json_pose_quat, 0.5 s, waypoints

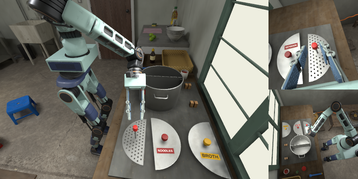R 424 -367 145, 6 -73 -68, -100 -8 0, 40. Base. Camera 462 -736 587, -8 78 -63, 100 9 -3
{"arm": {"position": [0.424, -0.367, 0.145], "rotation": [0.272, 0.673, -0.622, 0.295], "gripper": 0.040}, "base": [0.000, 0.000, 0.000]}

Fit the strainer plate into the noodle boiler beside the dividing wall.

{"arm": {"position": [0.425, -0.395, 0.104], "rotation": [0.268, 0.677, -0.617, 0.297], "gripper": 0.036}}
